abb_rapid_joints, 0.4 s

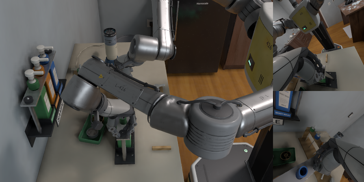R joints 113 30 -103 106 90 -91 152, 619 -22 958, 0 1 -100, 53 -85 -1, 17, tips 16 34 134, 26 67 135, 7 67 135, -11 47 60. L joints 89 54 -79 79 135 -99 -105, 620 230 958, 0 0 -100, 86 51 0, 17, tips 16 -34 134, 26 -67 135, 6 -66 135, -11 -47 60. Torso joints 637. Base. Camera 575 807 1638, 0 -75 -66, -100 2 -2
T_ROB_R: MoveAbsJ [112.8,29.9,-103.4,106.5,90.0,-90.9,152.0], vmax, fine, tool0;
T_ROB_R: g_MoveTo 16.9;
T_ROB_R: Set_thumb [15.8,34.0,134.1];
T_ROB_R: Set_index [26.0,66.9,134.9];
T_ROB_R: Set_middle [6.6,67.2,135.0];
T_ROB_R: Set_ring [-10.7,47.0,60.0];
T_ROB_L: MoveAbsJ [88.8,54.3,-78.6,78.8,135.2,-98.9,-104.8], vmax, fine, tool0;
T_ROB_L: g_MoveTo 17.0;
T_ROB_L: Set_thumb [15.8,-33.7,133.5];
T_ROB_L: Set_index [25.6,-67.3,135.0];
T_ROB_L: Set_middle [6.0,-66.4,135.1];
T_ROB_L: Set_ring [-11.1,-46.9,60.2];
Set_torso [637.5];
Set_base [0.0,0.0,0.0];

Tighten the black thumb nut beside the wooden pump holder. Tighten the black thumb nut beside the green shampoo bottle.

T_ROB_R: MoveAbsJ [112.7,30.8,-103.5,107.8,88.1,-89.8,148.9], vmax, fine, tool0;
T_ROB_R: g_MoveTo 16.0;
T_ROB_R: Set_thumb [15.8,33.0,134.0];
T_ROB_R: Set_index [26.0,68.0,134.9];
T_ROB_R: Set_middle [6.6,68.3,135.0];
T_ROB_R: Set_ring [-10.7,47.1,60.1];
T_ROB_L: MoveAbsJ [88.5,55.5,-78.4,79.6,135.7,-96.5,-101.4], vmax, fine, tool0;
T_ROB_L: g_MoveTo 16.2;
T_ROB_L: Set_thumb [15.8,-32.7,133.5];
T_ROB_L: Set_index [25.6,-68.3,134.9];
T_ROB_L: Set_middle [6.0,-67.4,135.0];
Set_base [0.1,0.1,0.0];
